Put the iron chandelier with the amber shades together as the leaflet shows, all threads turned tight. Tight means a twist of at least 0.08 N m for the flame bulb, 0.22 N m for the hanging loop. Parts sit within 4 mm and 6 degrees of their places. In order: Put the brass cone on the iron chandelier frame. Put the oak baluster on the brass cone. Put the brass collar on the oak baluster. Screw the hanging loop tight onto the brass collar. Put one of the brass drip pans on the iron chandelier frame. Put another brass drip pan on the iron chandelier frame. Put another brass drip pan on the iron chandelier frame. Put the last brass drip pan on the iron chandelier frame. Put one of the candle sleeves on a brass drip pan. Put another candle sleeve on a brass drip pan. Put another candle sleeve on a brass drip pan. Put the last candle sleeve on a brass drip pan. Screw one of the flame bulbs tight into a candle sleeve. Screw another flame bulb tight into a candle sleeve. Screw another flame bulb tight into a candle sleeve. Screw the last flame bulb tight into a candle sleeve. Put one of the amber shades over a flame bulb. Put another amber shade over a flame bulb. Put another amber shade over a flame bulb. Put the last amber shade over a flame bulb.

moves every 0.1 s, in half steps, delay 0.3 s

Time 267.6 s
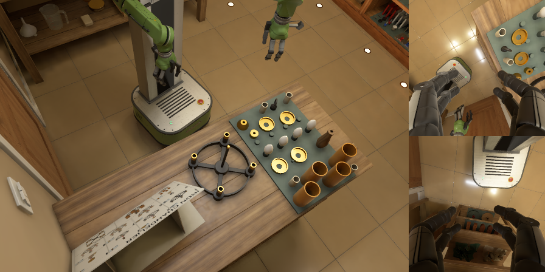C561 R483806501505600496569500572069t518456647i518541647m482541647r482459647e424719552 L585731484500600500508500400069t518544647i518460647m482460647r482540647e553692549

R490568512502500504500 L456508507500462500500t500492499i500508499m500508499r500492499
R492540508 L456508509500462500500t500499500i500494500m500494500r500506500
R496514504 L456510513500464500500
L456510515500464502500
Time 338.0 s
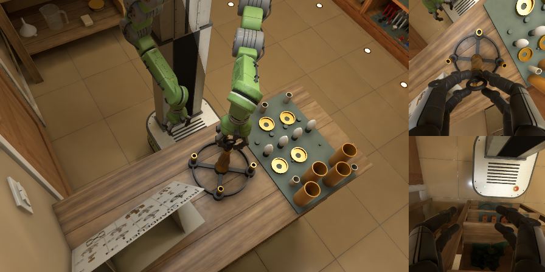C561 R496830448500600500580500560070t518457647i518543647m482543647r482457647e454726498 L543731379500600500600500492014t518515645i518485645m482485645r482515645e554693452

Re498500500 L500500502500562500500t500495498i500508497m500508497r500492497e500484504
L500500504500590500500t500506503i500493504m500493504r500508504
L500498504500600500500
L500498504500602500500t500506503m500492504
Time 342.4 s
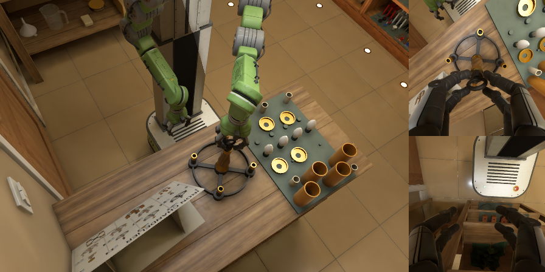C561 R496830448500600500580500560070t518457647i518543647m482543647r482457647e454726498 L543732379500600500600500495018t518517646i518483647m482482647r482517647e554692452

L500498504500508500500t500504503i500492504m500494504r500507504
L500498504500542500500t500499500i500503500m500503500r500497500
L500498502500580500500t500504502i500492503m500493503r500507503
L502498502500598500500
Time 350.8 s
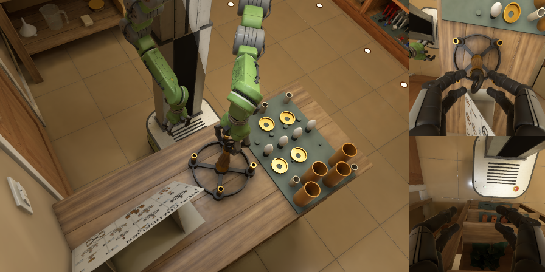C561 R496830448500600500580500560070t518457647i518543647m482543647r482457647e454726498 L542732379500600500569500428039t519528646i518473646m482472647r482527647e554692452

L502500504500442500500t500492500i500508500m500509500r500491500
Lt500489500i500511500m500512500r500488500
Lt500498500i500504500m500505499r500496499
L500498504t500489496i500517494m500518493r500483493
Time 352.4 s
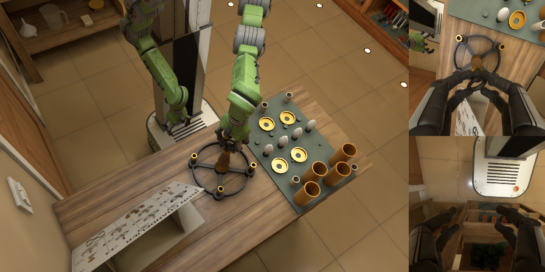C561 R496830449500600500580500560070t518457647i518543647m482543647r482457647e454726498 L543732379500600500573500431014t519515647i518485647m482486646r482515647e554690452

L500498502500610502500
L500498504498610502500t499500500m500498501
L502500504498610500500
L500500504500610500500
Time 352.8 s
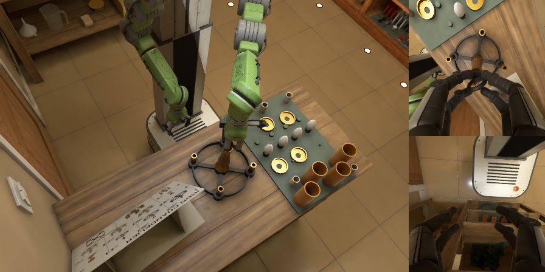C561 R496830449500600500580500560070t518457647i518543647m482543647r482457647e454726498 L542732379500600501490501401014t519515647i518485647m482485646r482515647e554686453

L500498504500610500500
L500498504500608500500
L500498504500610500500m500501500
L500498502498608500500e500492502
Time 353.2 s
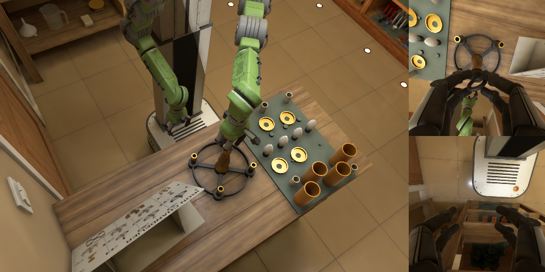C561 R496830449500600500580500560070t518457647i518543647m482543647r482457647e454726498 L542732379500600501420500440014t518515647i518485647m482484647r482515647e554682454

L500498504498576500500
L500498504500532500500t500502499i500499500r500501500
L500498504500478500500t500508499i500493500m500494499r500507500
L502498502500430500500t500515500i500488500m500487499r500512500
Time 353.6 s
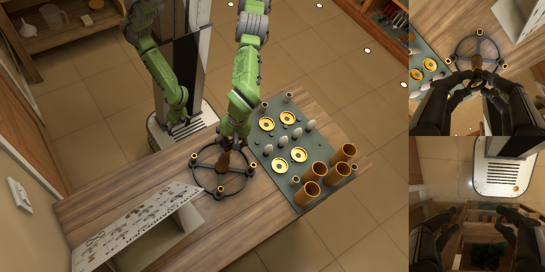C561 R496830448500600500580500560070t518457647i518543647m482543647r482457647e454726498 L542732379500600500401500514014t518515647i518485647m482484647r482515647e554679455

L502498504500404500500
L502498502500398500500t500506500m500493500
L500500504500398500500t501500500
L500498502498398500500t500498500
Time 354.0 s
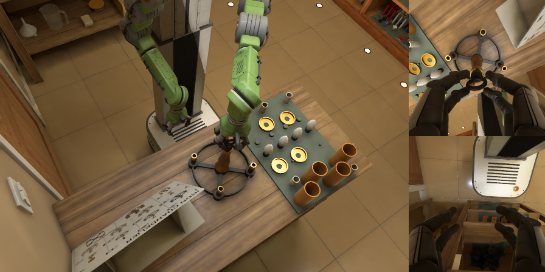C561 R496830448500600500580500560070t518457647i518543647m482543647r482457647e454726498 L542732379500600500401501488032t518526646i518477647m482476646r482523647e554680454

L500498504500398500500
L502498504500400500500
L502498502500400500500
L500500504500398500500
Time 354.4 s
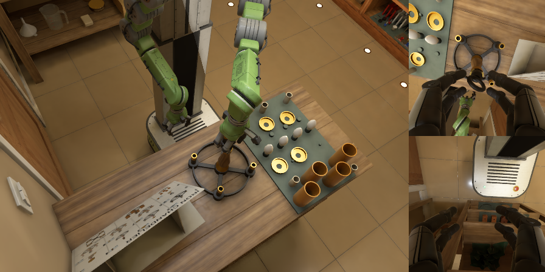C561 R496830448500600500580500560070t518457647i518543647m482543647r482457647e454726498 L542732379500600500437500422039t518528646i518473647m482472646r482527647e554684454

L500498504500398500500
L500498502500400500500
L500498502500398500500
L500500504500398500500
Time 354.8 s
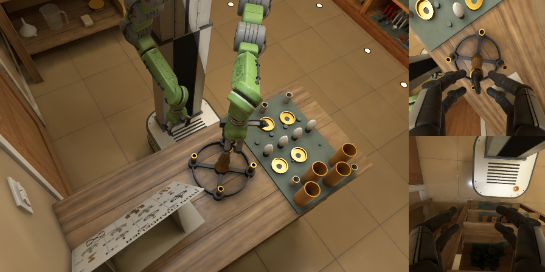C561 R496830448500600500580500560070t518457647i518543647m482543647r482457647e454726498 L542732379500600500508500400038t518527646i518473647m482472646r482527647e554688453

L502498504500398500500
L502498502500400500500
L500498502500400500500e500504496
L500498504500400500500i500501500m500501500r500499500
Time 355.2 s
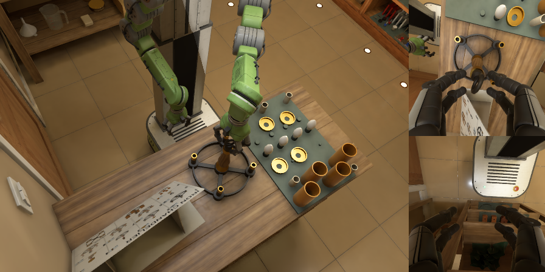C561 R496830448500600500580500560070t518457647i518543647m482543647r482457647e454726498 L542732379500600500575500433038t518527646i518473647m482472646r482527647e554692452

Re500500500 L500498504500430500500t500494500i500507500m500506500r500493500e500494502
L500500504500472500500t500489500i500512500m500512500r500488500
Lt500489500m500511500
L502498502t500495499i500509498m500508498r500491498
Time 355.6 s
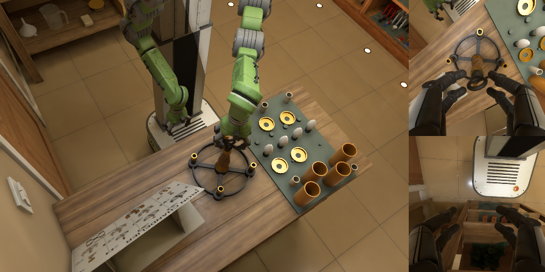C561 R496830448500600500580500560070t518457647i518543647m482543647r482457647e454726498 L542732379500600500600500500038t518527646i518473647m482473646r482527647e554693451

L502498502t501500500i500501500m500501500r500499500
Lt500498500i500504499m500503499r500497499
Lt500501501i500499501m500498501r500501501
Lt500496501i500504501m500503501r500496501
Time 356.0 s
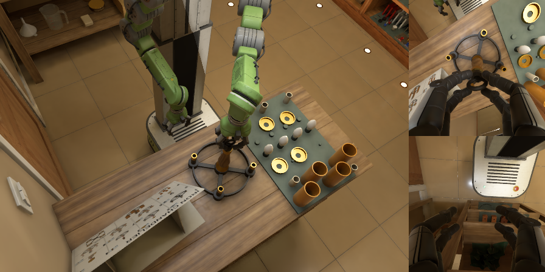C561 R496830449500600500580500560070t518457647i518543647m482543647r482457647e454726498 L542732379500600500600500505015t518516646i518485646m482484646r482515646e554692452

Lt500496501i500504501m500503501
Lt500495500i500505500m500504500r500495500
Lt500494500i500506500m500505500r500494500
Lt500494500i500506500m500505500r500494500
Lt500494500i500506500m500505500r500494500
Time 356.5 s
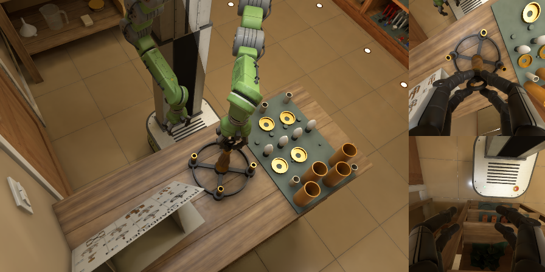C561 R496830448500600500580500560070t518457647i518543647m482543647r482457647e454726498 L542732379500600500600500505008t518513647i518488647m482486647r482512647e554692452

Lt500496500m500505500
Lt500497499i500503499r500498499
L500498504500528500500t500494497i500508496m500506497r500493497
L500498504500566500500t500495498i500507497m500505498r500494498
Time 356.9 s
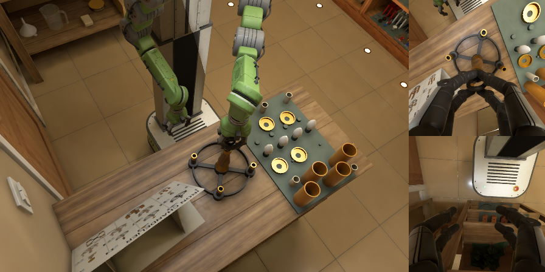C561 R496830448500600500580500560070t518457647i518543647m482543647r482457647e454726498 L542732379500600500600500505000t518507647i518493648m482491647r482506647e554692452

L500498504500588500500t500494498i500508497m500505498r500493498
L500498502500594500500m500505498
L500498504500594500500t500490495i500515493m500512494r500486493
L502498504500594500500t500485492i500522488m500520490r500480489
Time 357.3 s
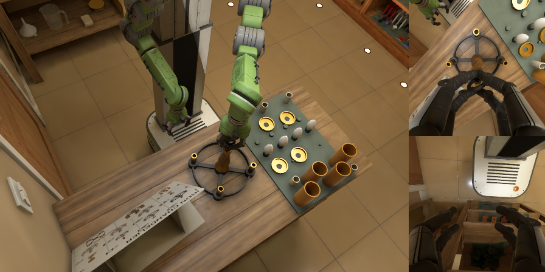C561 R496830448500600500580500560070t518457647i518543647m482543647r482457647e454726498 L542732379500600500597500474000t518506647i518494647m482493647r482505647e554692452

L500500504500592500500t500482490i500527484m500524486r500475485
L502500504500592500500t500478487i500532479m500530481r500470480
L502498504500574500500t499480488i500530481m500528483r500472482
L502498504498548500500m500527484
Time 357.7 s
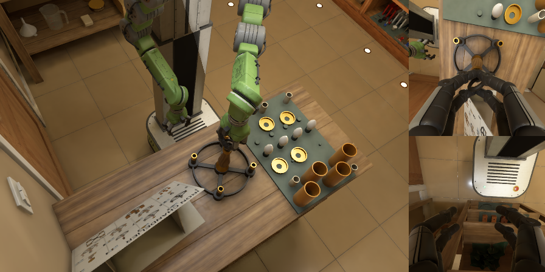C561 R496830448500600500580500560070t518457647i518543647m482543647r482457647e454726498 L542732379500600501557501418000t519505647i518494647m482493646r482504647e554688453

L502498504498530500500t499477486i500534477m500531480r500468478
L502500504500526500500t499474483i500538472m500535475r500464473
L502500502500522500500
L502498502500514500500m500535476
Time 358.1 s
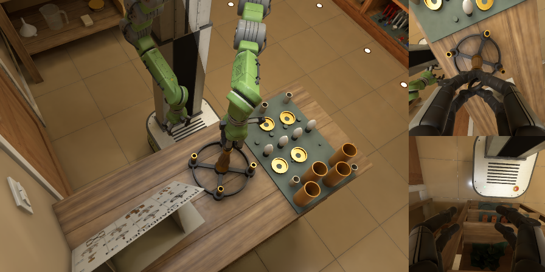C561 R496830448500600500580500560070t518457647i518543647m482543647r482457647e454726498 L542732379500600500513500401000t519504646i518494647m482494646r482504647e554686453

L502498504500510500500t499473482i500540470m500536474r500463471
L502500504500510500500
L502500504500510498500t498474483i500539471m500535475r500463472
L502500504500510498500i500539472r500463473
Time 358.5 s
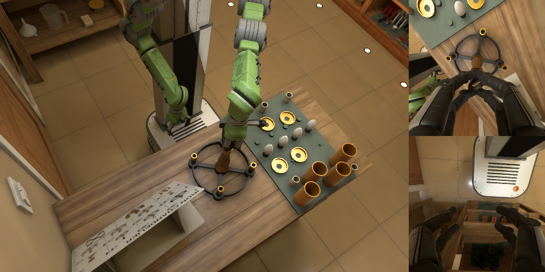C561 R496830449500600500580500560070t518457647i518543647m482543647r482457647e454726498 L542732379500600501501501400000t520503646i518494647m482495646r482504646e554685453

L502500504500510500500
L502500504500510500500
L502500502498512500500i500538472m500534476
L502498504500498500500
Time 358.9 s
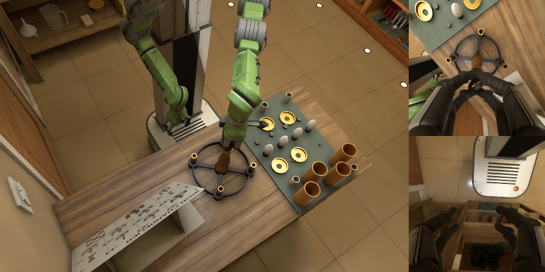C561 R496830448500600500580500560070t518457647i518543647m482543647r482457647e454726498 L542732379500600501495501400000t520503646i518494647m482495645r482504646e554685453

hold
hold
hold
hold
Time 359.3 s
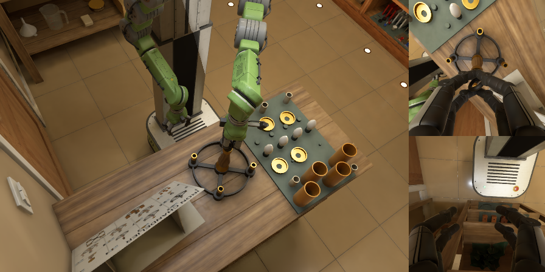C561 R496830449500600500580500560070t518457647i518543647m482543647r482457647e454726498 L542732379499600501494501400000t519503646i518494647m482495646r482504646e555685453

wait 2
L500500502500510500500
L500500502500518500500
L500500504498522500500r500464473
L502500504498524500500t499475484i500538473r500464474
L502500502500526498500
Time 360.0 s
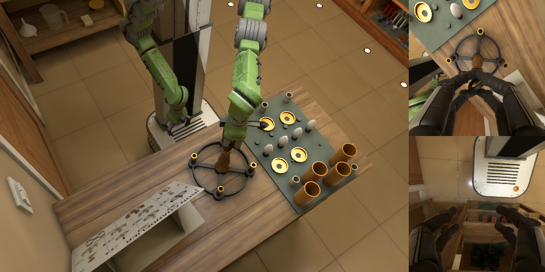C561 R496830449500600500580500560070t518457647i518543647m482543647r482457647e454726498 L542732379499600501492501400000t519503646i518494647m482495645r482504646e555685453

L502500502500526498500m500533477
L502500502500524500500t498477485i500537474m500532478r500464475
L502500502500524500500t497478486i500536475m500530479r500465476
L502502502500524498500
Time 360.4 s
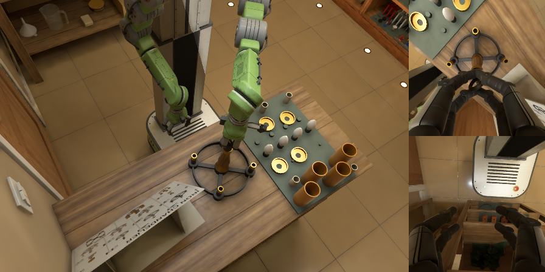C561 R496830449500600500580500560070t518457647i518543647m482543647r482457647e454726498 L542732379499600501476501403000t520503646i518494647m482496645r482505647e555684453

L502502502498524498500i500537475
L502498502500498500500t497477485i500538474m500531479r500464474
Li500538473r500463473
Li500539473m500531479r500462473
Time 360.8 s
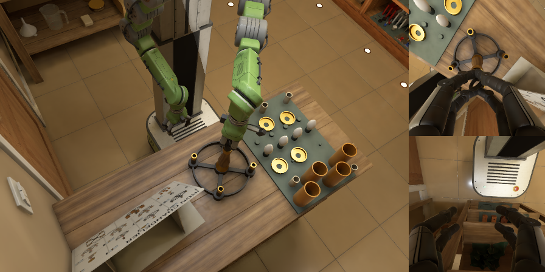C561 R496830449500600500580500560070t518457647i518543647m482543647r482457647e454726498 L542732379499600501462501408000t521502646i518493647m482497645r482506647e555683453

Li500538473m500531479
Lr500463474
L500500502500500500500t498477485i500538474m500530479
L500500502500478500500
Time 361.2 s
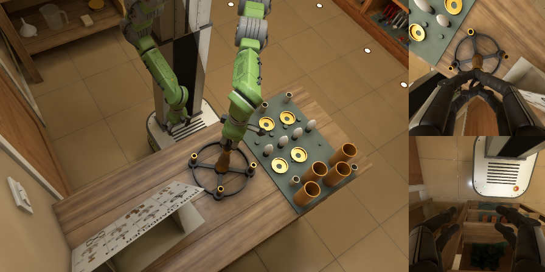C561 R496830449500600500580500560070t518457647i518543647m482543647r482457647e454726498 L542732379499600502464501407000t520502646i518493647m482497644r482506647e555683453

L500498502498454500500
L500498502498464500500t499485490i500528482m500521487r500473482
L500498502500486500500t500505498i500504495m500499498r500497495
Lt500518500i500484499m500480502r500517499
Lt500520501i500479500m500478502r500520500
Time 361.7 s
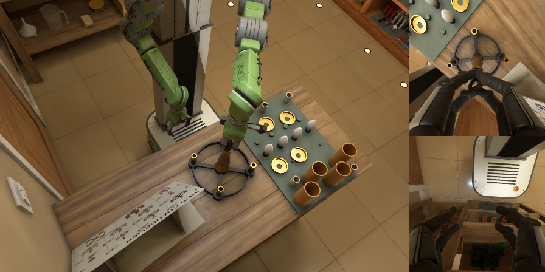C561 R496830449500600500580500560070t518457647i518543647m482543647r482457647e454726498 L542732379499600501480501402000t519503646i518494647m482497644r482506647e555684453

Lt500518502i500481502
L500500504t500512501m500489501
Lt500504500m500496500
Lt499500500m500499500
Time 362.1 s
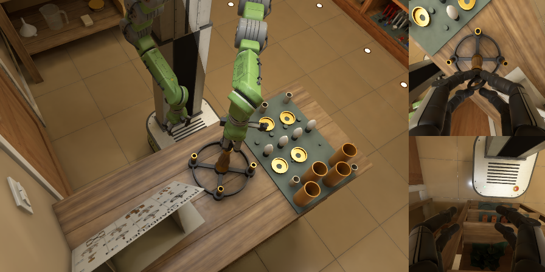C561 R496830448500600500580500560070t518457647i518543647m482543647r482457647e454726498 L542731379499600501486501401017t519517646i518484646m482483646r482517646e555684453

Lt500498500
hold
hold
L502476504
L508454504500502500500t500503500i500497500m500498500r500503500
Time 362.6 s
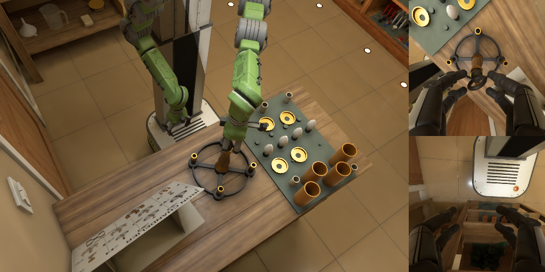C561 R496830448500600500580500560070t518457647i518543647m482543647r482457647e454726498 L542732379499600501486501401036t518526647i518474647m482473646r482526647e555684453

L530444503500510500500t500509500i500491500m500492500r500509500
L554450507500520500500t500514500i500486500m500487500r500514500
L568476508500530500500i500488500m500488500r500512500
L572506508500536500500t500507500i500492500m500492500
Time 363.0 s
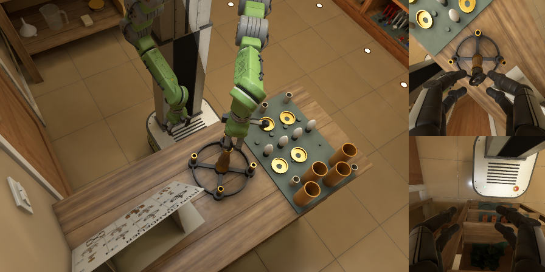C561 R496830448500600500580500560070t518457647i518543647m482543647r482457647e454726498 L544726379499600501485501401039t519528647i518473647m482473646r482527647e555682453

L574528506500536500500
L574538506498536500500
L572548506498538500500
L572554506498538498500
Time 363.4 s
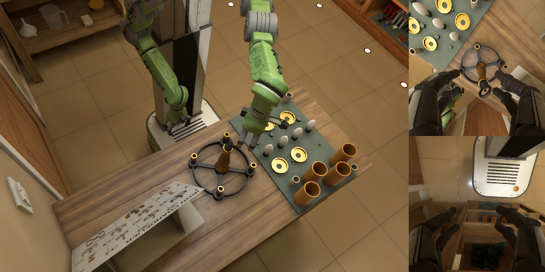C561 R496830449500600500580500560070t518457647i518543647m482543647r482457647e454726498 L556722380499600501466501406063t519540647i518461647m482461646r482539647e561678454

L574562508500536498500
L574568508500536500500
L572574506498536500500
L568578506498534498500
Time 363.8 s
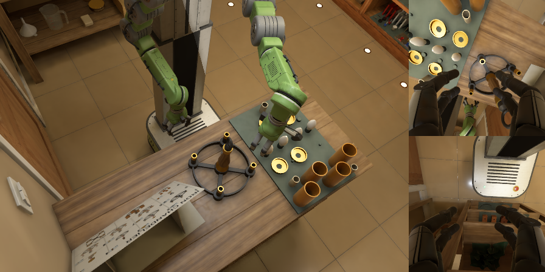C561 R496830449500600500580500560070t518457647i518543647m482543647r482457647e454726498 L574734381499600501438500421066t519541647i518459647m482460646r482540647e568683457

L564584506498532498500
L558586507498530500500
L550590505498524500500
L542590503496516498500
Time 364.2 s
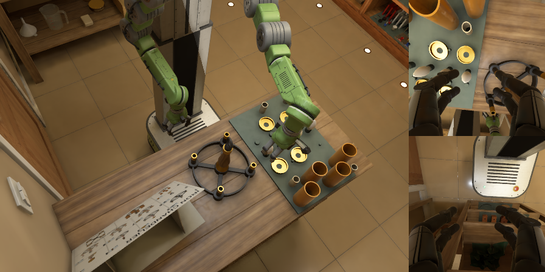C561 R496830449500600500580500560070t518457647i518543647m482543647r482457647e454726498 L589751382500600501420500440066t519541647i518459647m482459646r482540647e575689457

L528574503496508498500
L514554504
L504528502
hold
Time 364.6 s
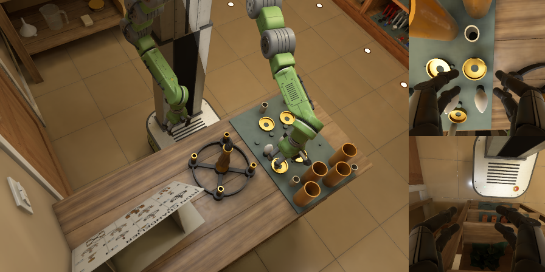C561 R496830449500600500580500560070t518457647i518543647m482543647r482457647e454726498 L599770383500600501411500454066t519541647i518459647m482459646r482540647e580695456

hold
hold
hold
hold
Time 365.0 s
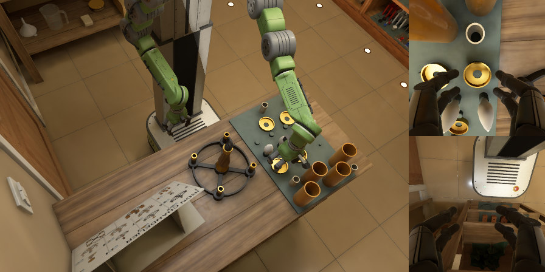C561 R496830449500600500580500560070t518457647i518543647m482543647r482457647e454726498 L601776383500600500411500454066t519541647i518459647m482459646r482540647e581697456

L500500500
hold
hold
hold
L500514502
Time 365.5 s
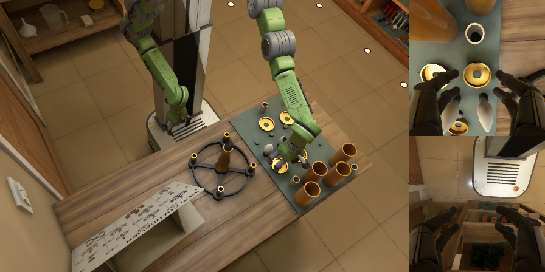C561 R496830449500600500580500560070t518457647i518543647m482543647r482457647e454726498 L601776382500600500411500454066t519541647i518459647m482459646r482540647e581697456

L500530500
L500536500
L498534500t500497500i500503500m500503500r500497500
L500522502t500495500i500505500m500505500r500495500
L500508502t500495500m500505500
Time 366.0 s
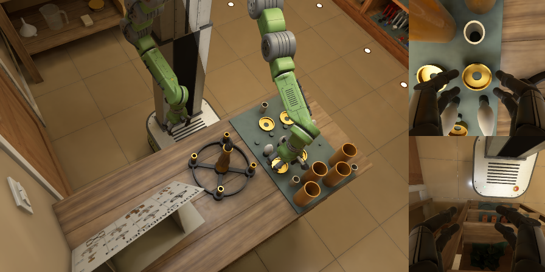C561 R496830449500600500580500560070t518457647i518543647m482543647r482457647e454726498 L601779382500600500411500454066t519541647i518459647m482459646r482540647e582697455

Lt500495500i500505500m500505500r500495500
Lt500495500i500505500m500505500r500495500
Lt500495500i500505500m500500501r500495500
Lt500499500i500501500m500501500r500499500
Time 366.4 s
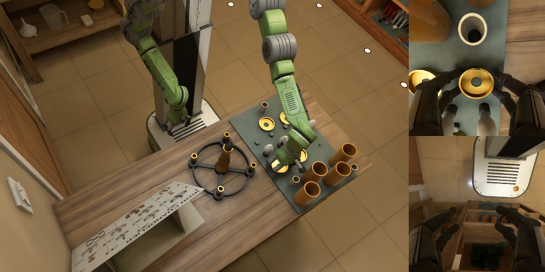C561 R496830448500600500580500560070t518457647i518543647m482543647r482457647e454726498 L601784382500600500411500454058t519537647i518463647m482463646r482537647e582698453

Lt500495499i500509498m500510498r500491498
Lt500489497i500517496m500519496r500484496
Lt500485496i500522494m500523494r500478494
Lm500521495r500479495
L500494502t499487497i500520495
L500476502
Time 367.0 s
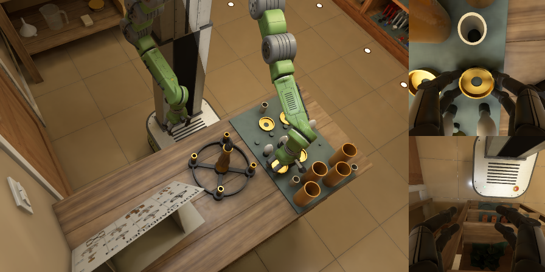C561 R496830449500600500580500560070t518457647i518543647m482543647r482457647e454726498 L600784382500600500411500454051t519533647i518466647m482465646r482534647e582698453

L498454504
L494428506
L488410508
Re500500500 L476402513502498500500e486470516
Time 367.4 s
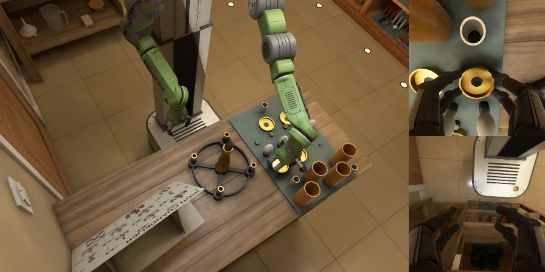C561 R496830448500600500580500560070t518457647i518543647m482543647r482457647e454726498 L600781382500600500411500454049t519532646i518467646m482466646r482533646e582698454

L463406521502496500500
L443424529502492500500
L423444538502490502500
L411466542504488502500
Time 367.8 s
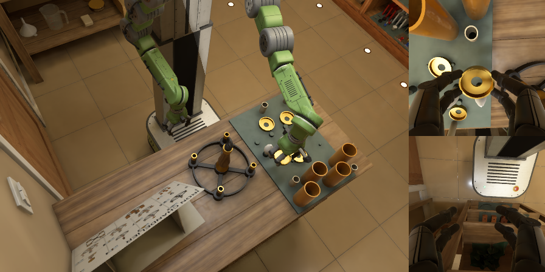C561 R496830449500600500580500560070t518457647i518543647m482543647r482457647e454726498 L598765383500600499411500454049t519532646i518467646m482466646r482533646e579695459

L407480544504486500500
L405490546502486500500
L405496546502486500500
L405506546502486502500
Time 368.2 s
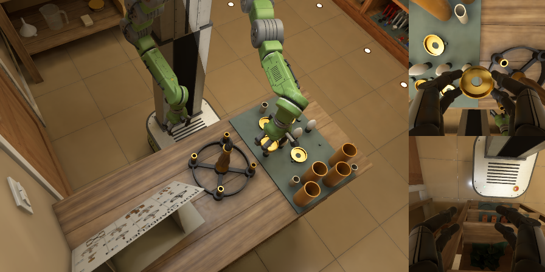C561 R496830449500600500580500560070t518457647i518543647m482543647r482457647e454726498 L580752391500600499416500446049t519532646i518467646m482466646r482533646e572695467

L407516546502486502500
L415534542502488502500
L427548536502490500500
L451552525
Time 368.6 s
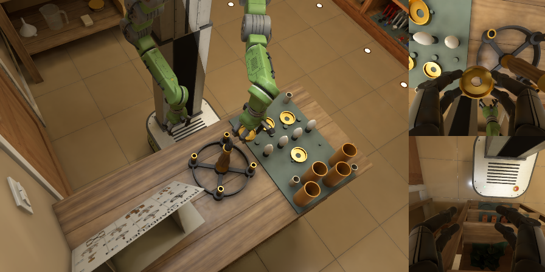C561 R496830449500600500580500560070t518457647i518543647m482543647r482457647e454726498 L560752401500600499422500438049t519532646i518467646m482466646r482533646e564699476

L474544515500498502500
L492526506
hold
hold
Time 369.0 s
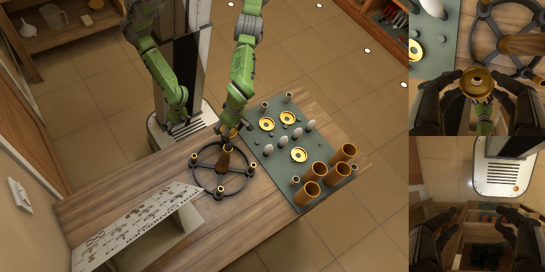C561 R496830449500600500580500560070t518457647i518543647m482543647r482457647e454726498 L546762407501600501425501434049t519532646i518467646m482466646r482533646e559705482

hold
L500500502
L500502502
L502504500498500500500
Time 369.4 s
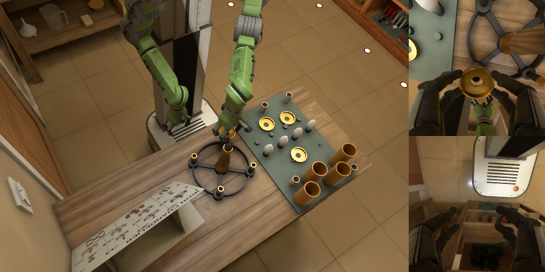C561 R496830449500600500580500560070t518457647i518543647m482543647r482457647e454726498 L546764407500600500425500433049t519532646i518467646m482466646r482533646e559707483

L504506500
L504508502
L502508502
L502506502
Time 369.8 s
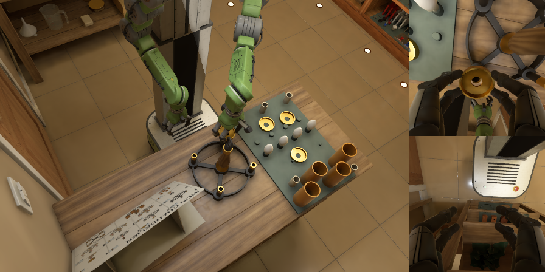C561 R496830449500600500580500560070t518457647i518543647m482543647r482457647e454726498 L546765407500600500425500433049t519532646i518467646m482466646r482533646e559707483

L500508502
L500508502
hold
hold
